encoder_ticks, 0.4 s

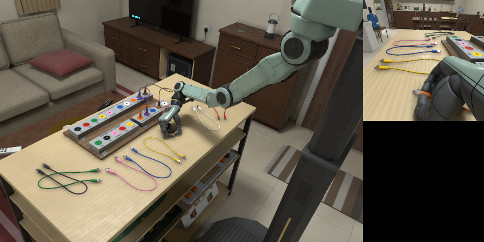R joints 12 33 42 42 -101 -76, 541 49 -2, -52 18 -84, 28 96 3, 0, tips 24 41 128, 25 66 130, 8 52 84, -14 49 75. Torso joints 707. Base. Camera -179 964 931, 49 -65 -58, -76 -64 9
2179,2424,2521,2527,896,1186,0,24,41,128,25,66,130,8,52,84,-14,49,75,707,0,0,2048

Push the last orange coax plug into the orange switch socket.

2179,2407,2588,2536,854,1228,0,23,46,126,26,61,128,8,52,78,-13,50,71,707,0,0,2048
